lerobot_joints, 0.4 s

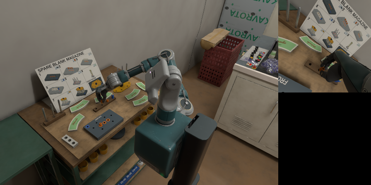R joints 113 45 -122 110 62 -56 77, 581 -137 74, 0 0 -100, 100 -2 0, 8, tips 15 34 124, 24 58 126, 6 56 125, -10 40 60, -21 40 55. Torso joints 634. Base. Camera -206 537 936, 47 -64 -61, -78 -62 5
{"j1.pos": 113.2, "j2.pos": 45.0, "j3.pos": -122.3, "j4.pos": 109.6, "j5.pos": 62.0, "j6.pos": -56.2, "j7.pos": 77.2, "grip.pos": 8, "thumb_x.pos": 14.9, "thumb_y.pos": 33.9, "thumb_z.pos": 124.4, "index_x.pos": 24.1, "index_y.pos": 57.6, "index_z.pos": 126.0, "middle_x.pos": 6.3, "middle_y.pos": 55.6, "middle_z.pos": 125.4, "ring_x.pos": -9.6, "ring_y.pos": 40.1, "ring_z.pos": 60.1, "little_x.pos": -21.1, "little_y.pos": 39.8, "little_z.pos": 54.8, "t1.pos": 634.0, "forward.pos": 0.0, "left.pos": 0.0, "turn_left.pos": 0.0}

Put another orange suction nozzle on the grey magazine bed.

{"j1.pos": 117.2, "j2.pos": 41.7, "j3.pos": -119.3, "j4.pos": 121.9, "j5.pos": 62.6, "j6.pos": -65.6, "j7.pos": 89.1, "grip.pos": 0, "thumb_x.pos": 16.2, "thumb_y.pos": 45.9, "thumb_z.pos": 120.8, "index_x.pos": 22.7, "index_y.pos": 51.2, "index_z.pos": 123.6, "middle_x.pos": 5.9, "middle_y.pos": 51.8, "middle_z.pos": 123.8, "ring_x.pos": -9.6, "ring_y.pos": 41.2, "ring_z.pos": 57.3, "little_x.pos": -21.4, "little_y.pos": 41.3, "little_z.pos": 51.6, "t1.pos": 634.1, "forward.pos": 0.0, "left.pos": 0.0, "turn_left.pos": 0.0}
